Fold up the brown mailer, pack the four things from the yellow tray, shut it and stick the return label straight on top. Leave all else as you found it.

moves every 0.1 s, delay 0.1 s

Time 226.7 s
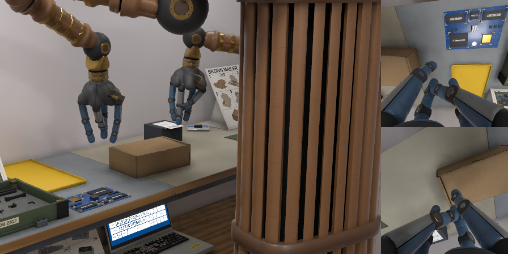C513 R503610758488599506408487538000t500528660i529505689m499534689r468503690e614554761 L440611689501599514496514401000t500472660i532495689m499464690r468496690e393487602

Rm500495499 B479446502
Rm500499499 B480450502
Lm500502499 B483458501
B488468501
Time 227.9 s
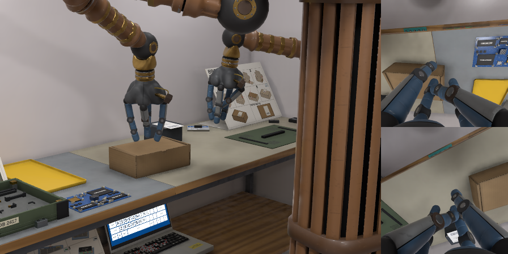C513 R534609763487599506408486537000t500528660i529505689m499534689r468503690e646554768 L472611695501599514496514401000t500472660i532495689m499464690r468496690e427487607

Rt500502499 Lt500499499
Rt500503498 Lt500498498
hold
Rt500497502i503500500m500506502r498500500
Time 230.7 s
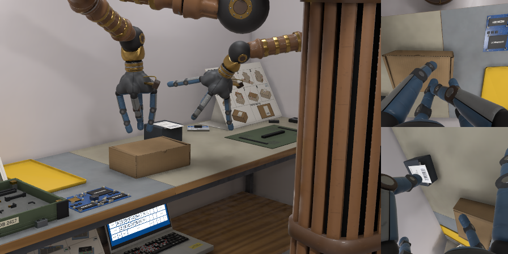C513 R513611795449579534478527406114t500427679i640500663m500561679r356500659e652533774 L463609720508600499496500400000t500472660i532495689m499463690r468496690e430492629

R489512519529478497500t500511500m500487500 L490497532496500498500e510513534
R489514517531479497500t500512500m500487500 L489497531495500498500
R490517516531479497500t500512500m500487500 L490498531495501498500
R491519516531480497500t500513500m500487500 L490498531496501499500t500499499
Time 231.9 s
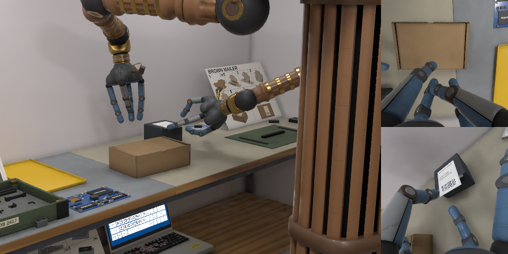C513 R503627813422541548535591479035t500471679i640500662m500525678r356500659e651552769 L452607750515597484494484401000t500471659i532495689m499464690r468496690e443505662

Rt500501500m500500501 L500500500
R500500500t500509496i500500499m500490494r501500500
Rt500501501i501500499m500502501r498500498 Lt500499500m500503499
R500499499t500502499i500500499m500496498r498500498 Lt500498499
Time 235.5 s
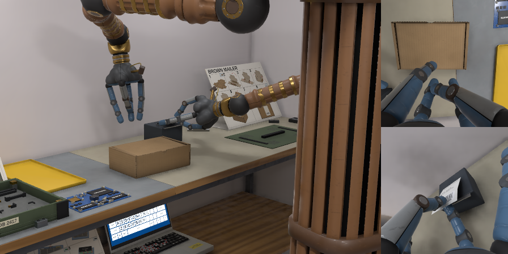C513 R494623823418529549525596485000t500492678i635500667m500507678r366500666e645561764 L452607750515597483494484401000t500472660i532495689m499465690r468496690e443505662

R504479495498499496500i492500505m500487492r508500505e502477510
Ri492500505r508500505e496493503
Ri492500505r509500505
Rr509500504
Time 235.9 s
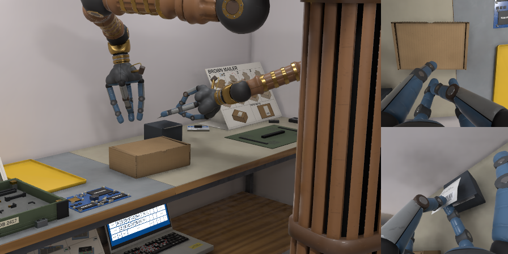C513 R496616821419534548530594483000t500492678i625500673m500507678r376500673e648550769 L452607750515597483494484401000t500472660i532495689m499465690r468496690e443505662

Ri497500501r508500504
hold
R501498498i499500500
R501498498t500509495i496500501
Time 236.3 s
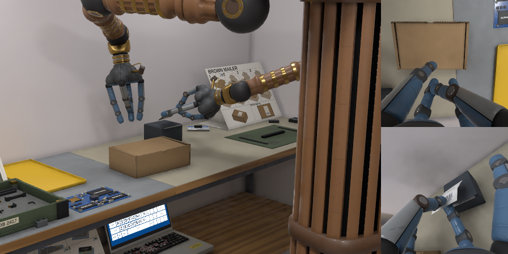C513 R496616821419534548530594483000t500492678i620500675m500507678r384500677e648550769 L452607750515597483494484401000t500472660i532495689m499465690r468496690e443505662

R501498498
Ri496500502
hold
R501499497
R512495476500501500500
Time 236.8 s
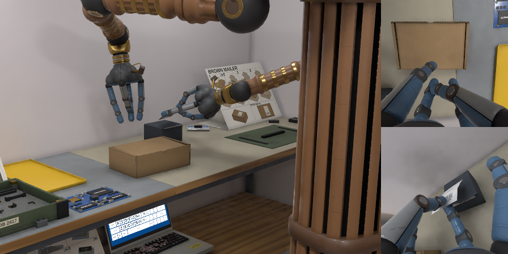C513 R496616821419534548530594483000t500492678i616500677m500507678r385500677e648550769 L452607750515597483494484401000t500472660i532495689m499465690r468496690e443505662

R525491449499502500500
R529489436499502499500
R524491433499502499500
R514494436
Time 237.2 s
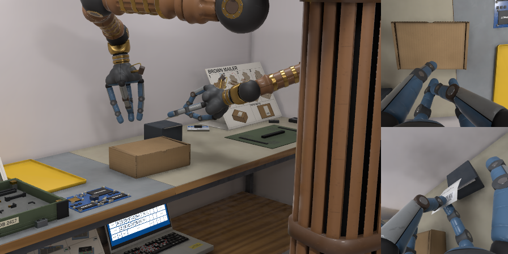C513 R505613803420535549530594481000t500492678i615500677m500507678r385500677e658548769 L452607750515597483494484401000t500472660i532495689m499465690r468496690e443505662

R505496440500501499500 L500500499
R494497445499502499500
R484498448499502499500
R476499450499501498500 L500499498
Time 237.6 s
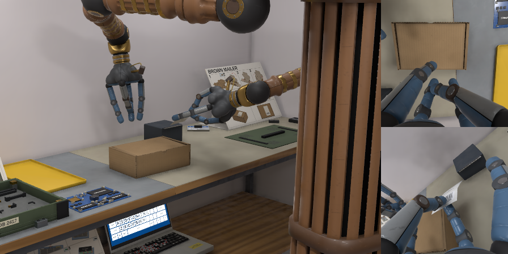C513 R508611778422537551530593480000t500492678i615500677m500507678r385500677e658551767 L452607750515597483494484401000t500472660i532495689m499465690r468496690e443505662

R470500451
R466501452500500499500
R462502452499500499500
R456503453499500499500
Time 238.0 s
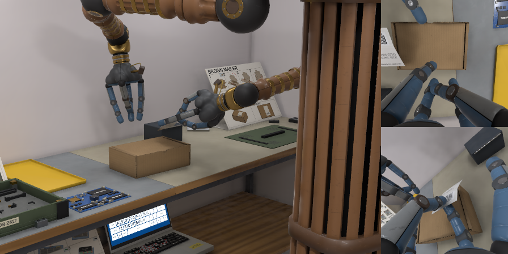C513 R496611757423539551532592478000t500492678i615500677m500507678r385500677e640559766 L452607750515597483494484401000t500472660i532495689m499465690r468496690e443505662

R452504456
R467503469500500499500
R488501487
L502498499
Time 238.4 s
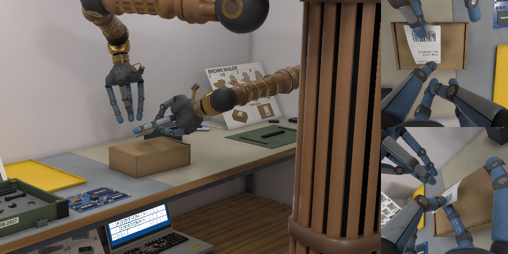C513 R477613739424541551534591477000t500492678i615500678m500507678r385500677e616565759 L452607750515597483494484401000t500472660i532495689m499465690r468496690e443505662

hold
hold
hold
hold
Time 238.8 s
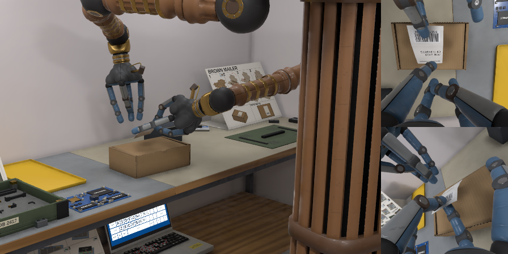C513 R477613739424541551534591477000t500492678i615500678m500507678r385500677e616566759 L452607750515597483494484401000t500472660i532495689m499465690r468496690e443505662

R501499501 L500499499
R501499501
hold
hold
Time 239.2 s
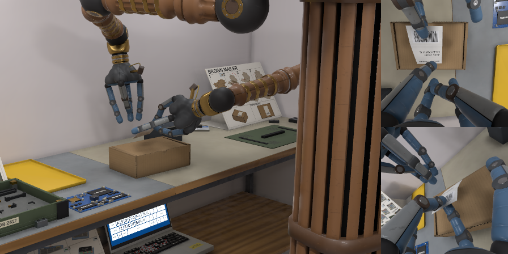C513 R477613739424541551534591477000t500492678i615500678m500507678r385500677e616565759 L452607750515597483494484401000t500472660i532495689m499465690r468496690e443505662

R502508499 L514507498501500501500
R503517498 L526514498
R503520498499500500500 L529517498501500501500
R503519498 L525516498502500501500
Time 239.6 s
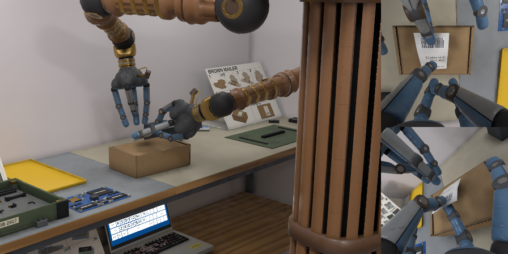C513 R478618739424541551534591477000t500492678i615500678m500507678r385500677e616567758 L458611750514598484494485401000t500472660i532495689m499465690r468496690e443506662

R503519498500500499500 L521515498502500501500
R503518497 L517514498502500502500
R502511498 L511514498e504506507
L507514497501500501500
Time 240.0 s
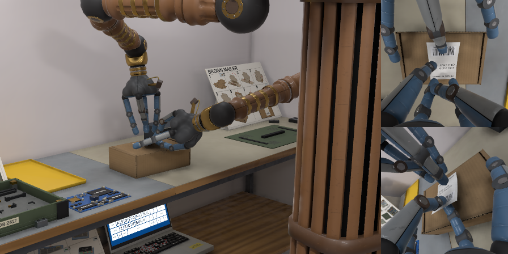C513 R478627738425542551535591477000t500492678i615500678m500507678r385500677e617571756 L467619749512598487495487401000t500472660i532495689m499465690r468496690e444509663

L504513498
L503513498501500500500
L502513498
L501511498501500501500
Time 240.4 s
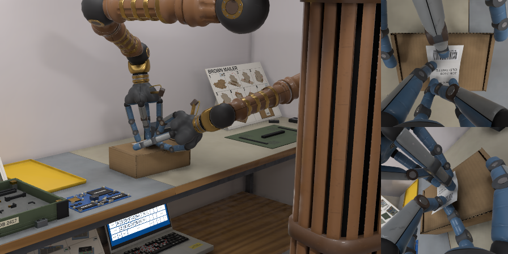C513 R478627738425542551535591477000t500492678i615500678m500507678r385500677e617571756 L468625749511599488495488401000t500472660i532495689m499465690r468496690e444512663

L501506499m500502500r498500500
L501505498m499503500r498499500
Lr497499500
Lt500498499m499503500r498499500
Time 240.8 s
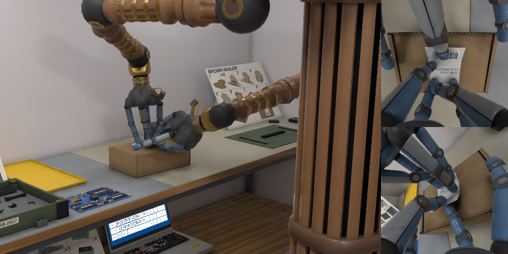C513 R478627738425542551535591477000t500492678i615500678m499508678r385500677e617571756 L468626749511599489495489401000t500473660i532495689m500466690r469497689e443513663

Rt500507496m500490495 Lt500499499
Rt500502498m500497498 Lt500499499m498502499r499498500
R501498499t500499500m500501500 Lt500500499
Rt500499500m500501500 Lt500501500
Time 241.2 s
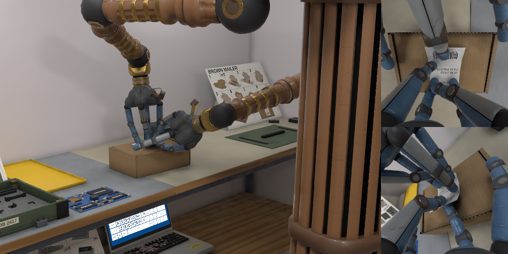C513 R478627738425542551535591477000t500491678i615500678m499508679r385500677e617571756 L468626749511599489495490401000t500473661i532495689m500466690r468497689e443513662

Rt500498500m500502500 Lt500500499m498503499r500498500
Rt500497500m500502499 Lt500499499i500499500
Rt500494500i506500497m500506499r494500497 Lm497501500r500497500
Rt500492500i517500491m500512499r483500491
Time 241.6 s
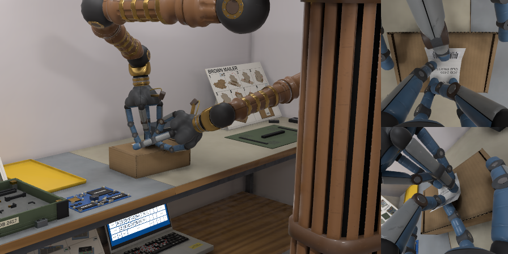C513 R478626738425542551535591477002t500488678i615500677m500510679r385500677e617571756 L468626749510599489495490401000t500474660i532495690m500467689r469497689e443513662

Ri517500491m500513500r480500488
Rt500496501i516500490m500514501r481500488 L501504499m497504499
Ri514500490m501515503r486500490 Lm497504499
Ri512500491m501516504r490500492 Lt500500499
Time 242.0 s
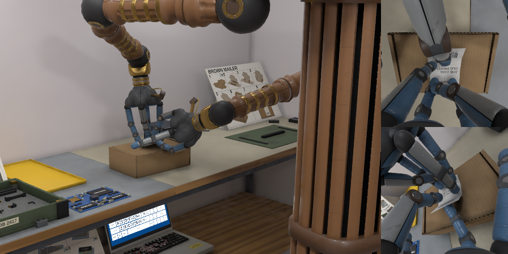C513 R478625738425543551535590477012t500481679i635500667m500512675r363500665e616570756 L468626748511599489495490401000t500474660i532495689m500468689r470496689e443513662

Ri508500493m501517505r494500495 Lm496502499
R502505499i504500496m501519507 Lr498498501
Ri504500496m501520508r498500498 Lt500499499
R502505500i503500497m501521508 Li501500500m497500500r497498501
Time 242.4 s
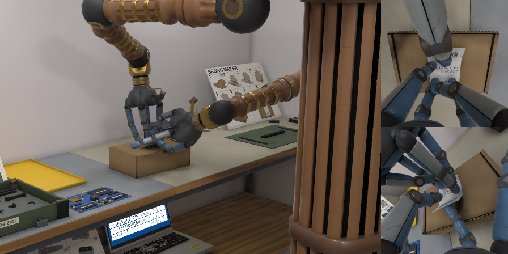C513 R478625738425543550536590476013t500480679i642500661m500513674r355500658e616570756 L468626748511599489495489401000t500474660i532494689m499468689r471496689e444513663

R501505500500500501500m500522509 Lr495499501
R501505501m500523509 Lr494499502
Ri503500497m500524509 L501503499500500500500r493499502
Ri503500497m501524509 L501504498502500502500m498500501
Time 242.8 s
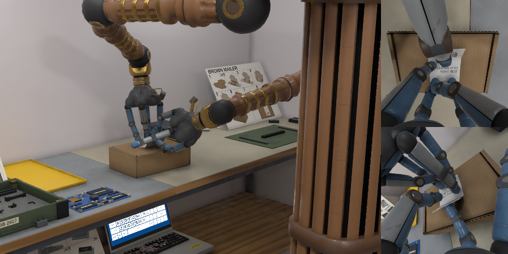C513 R478625738425543550536590476015t500480679i640500662m500515676r354500657e616570756 L468626748510599489495490401000t500474660i532494689m498468689r471496689e444513663

Ri503500497m501525509 L502505497505500504500i499500500r493499501e498495498
Ri506500494m501525508 L502506497506500506500m499501501e498491497
R501506500m501525508 L502506497506500505500t500499499m499501499r492499501e498494497
L501505498503500503500t500499499m499500499r492499502
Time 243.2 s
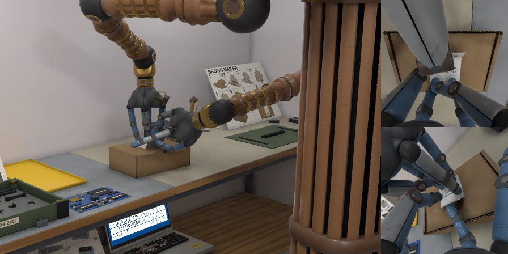C513 R478625738425543550536590476018t500480679i639500663m500518678r354500657e616570756 L468627748503600497495497400000t500476661i532494689m498469689r469496689e442509661

Rm501525507 Lm500500499
Lt500500499m500503499
Lt500500499m501501499r491499502
R503507498 Lr488499502
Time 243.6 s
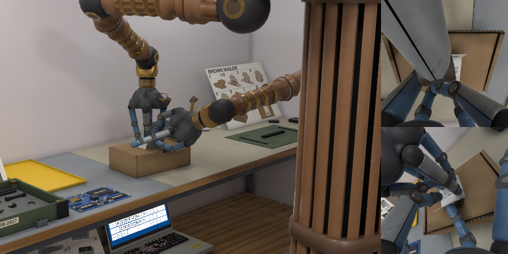C513 R478624738425543550536590476019t500480679i640500663m500519679r354500657e616570757 L468627748501600499496499400000t500475660i532495689m498468689r470496690e442507661

R506506495 Lt500499499m501499500r489499502
R507506494 Lt500499500i501500500r490499501
R508506494 Lt500498499m500498500r489499501
R508504495m504519505 Lt500499500m500499499
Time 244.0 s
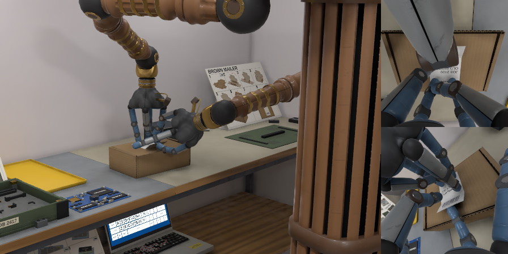C513 R479625736425543550536590476025t500480679i640500663m498525681r354500657e617571756 L468627748500600499496499400000t500474660i532495689m499467689r470496689e442507661

R507503494m504516504 Lr489500501
R507502495m503514504 Lt500499499m500502500r490500502
R507502494m502511503 Lt500499500m500501501r489500502
R509501491m502509503e506506497 Lt500498499r487500503
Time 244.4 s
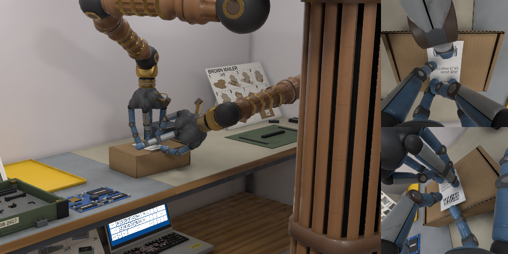C513 R482625733425542550535591476029t500480679i640500663m501529681r354500657e618572756 L468627748500600499495499400000t500473659i532495689m499467688r468496689e442507661

R511499489m501506502 Lt500499500m500500501
R508499492m500501501 Lm501501500
Rm498490497 Lm501503500r489500502
Rm498486496 Lt500500499m501501500r490500502
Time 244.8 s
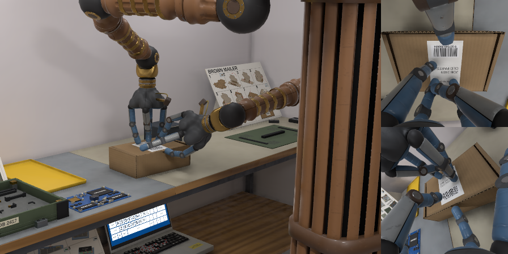C513 R486625730425542550535591476033t500480679i640500663m502533683r354500657e620574755 L468627748500600499495499400000t500473660i532495689m499467689r466496689e442507661

Rm498488496 Lt500501500m501501500
R503499498t500497500m499496498 L500503498t500500499m501501500
R517495490t500491500m500505499 L499497499497500497500
R531490484t500486499m500512499 L499490499494500495500m501502500
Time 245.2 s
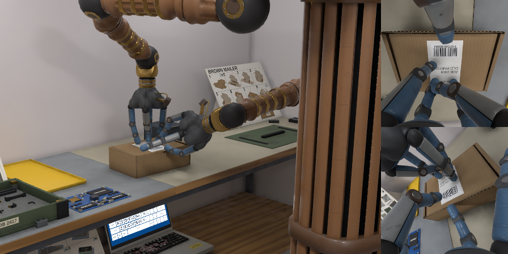C513 R487625729425542550535591476024t500479679i640500663m500522679r354500657e621574755 L468627748501600499495499400000t500474660i532495689m499467689r465496690e442507660

R533485489499499498500m500511500 L506491493496500496500t500498499m500501500r494500501
R529482500498497496500t500493500m500508500 L513495487r507500499
R529479515497496494500 L515498484r510500499
R530478527496497494500 L514499485t500499499m500501499r510500499e499496498
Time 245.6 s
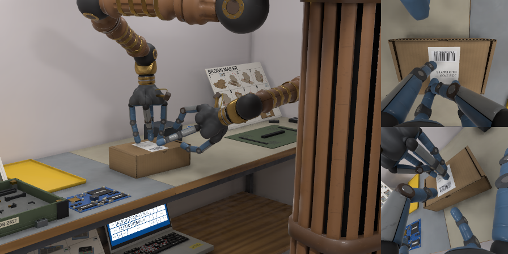C513 R500618727425546547539589476049t500466679i640500663m500534679r354500657e629570759 L471624744505600494495495400000t500474661i532495689m499466690r460496691e441507659

R528479533496497494500 L509503490
R525481535496496494500 L503505497t500499500
R522483535497496495500 L501507500499500499500m500505499
R519484535498497496500 L500508499m500504499
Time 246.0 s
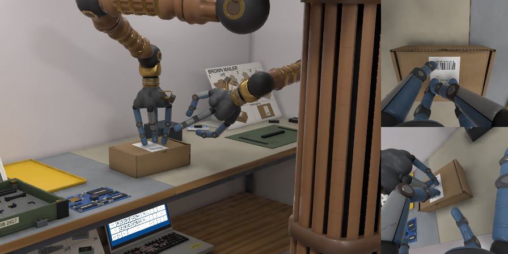C513 R513609743427556540549583473050t500465679i640500663m500535679r354500657e649547770 L474626741506600494495494400000t500473661i532495689m499466689r468496690e441507658

R517485536498498497500 L500506498
R516487538498498497500e527460506 L501503498m500501500r498500500
R513489541499497497500e523461504 L501497499
R510491540499497497500 L502491498m500504499
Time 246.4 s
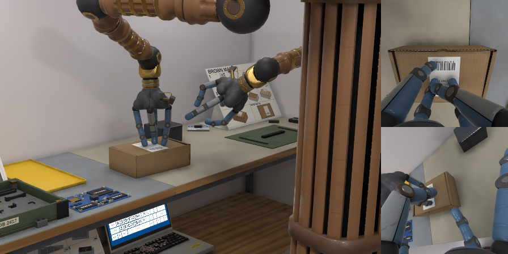C513 R519605757428559536553580473050t500465679i640500663m500535679r354500657e658534773 L474627741505600494495494400000t500473661i532495689m499466689r469496690e441507658

R506494524 L506491493499500499500m500501500r500501500
R503497507 L511495486498500498500m500501500
L514498483498500497500m500501500e499499498
R500499498 L513499485498500498500m500501500
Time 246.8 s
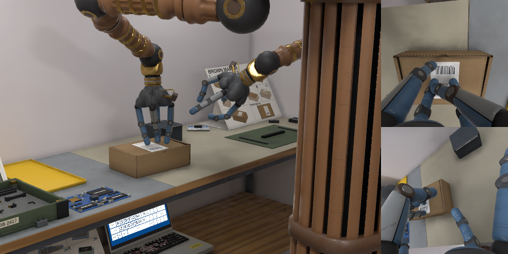C513 R521603766429561534555579473050t500465679i640500663m500535679r354500657e663523773 L478624737508599492495492400000t500473661i532495689m499465690r468497690e440505656

L508501491498500499500
L503505497
L500508499t500499499m500502500
L500509499
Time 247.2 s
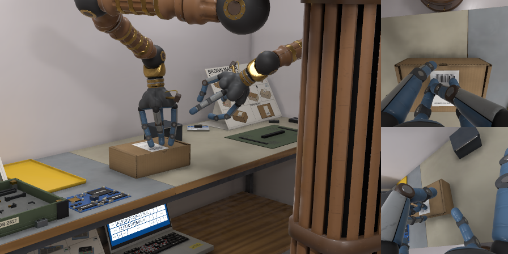C513 R520603766429561534555579473050t500465679i640500663m500535679r354500657e663523774 L480626735509599490495490401000t500473661i532495689m499464690r468497690e440505656

hold
L500503497t500499499m500503500
L501497497501500502500r500499500
L500492498503500503500t500499499m500503499
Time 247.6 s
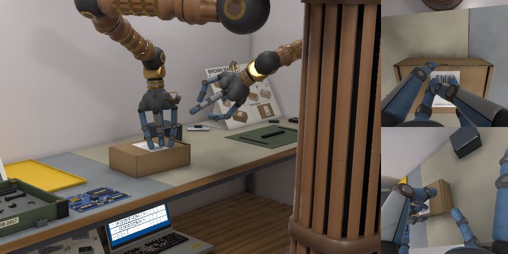C513 R521603766429561534555579473050t500465679i640500663m500535679r354500657e663524774 L480627735509599491495491401000t500474661i532495689m499465690r468497690e440507656

L495492505m500503499
L489496511501500501500
L487499515t500501500e505505509
L486499516t500501500e506506511
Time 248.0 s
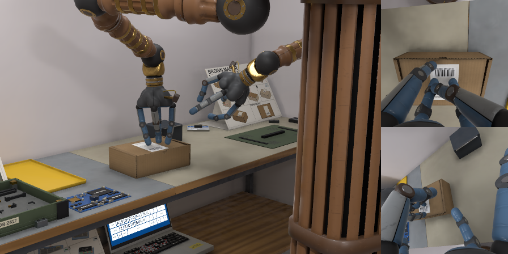C513 R520603766429561534555579473050t500465679i640500663m500535679r354500657e663524774 L477624738506600494495494400000t500473661i532495689m499465690r468496690e439505656

L486499516t500499499e506508511
L485499515t500497498e505507508
L485499515
L487500514
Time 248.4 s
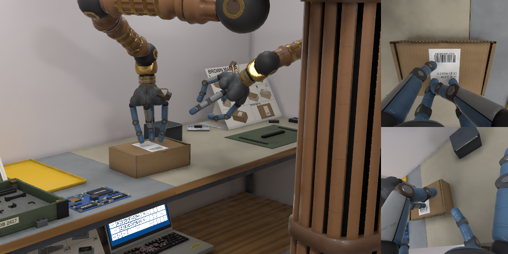C513 R520603766429561534555579473050t500465679i640500663m500535679r354500657e663524773 L469624746506600493495494400000t500473661i532495689m499465690r468496690e442507660

L493502508t500500501
L498505501t500499499
L500507499t500499499
L500508499t500498498
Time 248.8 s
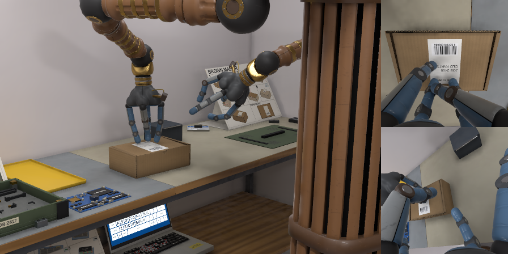C513 R520603766429561534555579473050t500465679i640500663m500535679r354500657e663524773 L468626749506600494495494400000t500473661i532495689m499466690r468496690e443510661

L500506498t500500499
L500504497
L500494498m500502499
L500481497500500500500t500498498e500488500
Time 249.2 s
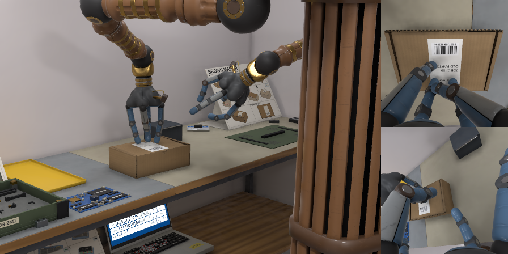C513 R521603766429561534555579473050t500465679i640500663m500535679r354500657e663524773 L468626749505600495495495400000t500474661i532495689m499466690r468496690e442510661

L500470495503501501500e496478493
R501498498500500500500 L499467490505502501500m500499500e491477483
L497467481507503500500t500498499m500498501e485478470
L493467471509504500500e481476458
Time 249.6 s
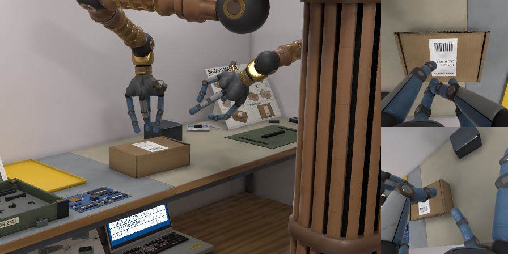C513 R520603766429561534555579473050t500465679i640500663m500535679r354500657e663523774 L467614746504600500493500400000t500473660i532495689m499465689r468496690e440501656

L490466460509504500500m500499500e480473447
L489467457508504500500m500503500e483474444
L493479471505503499500
Lm500502500
